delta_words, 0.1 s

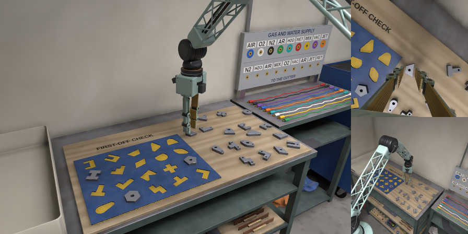R 66 564 1034, 0 100 0, 55 0 84, 42. Base. Camera 1485, 0 45 89, 100 0 0

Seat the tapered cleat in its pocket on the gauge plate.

R down 9 B500500500
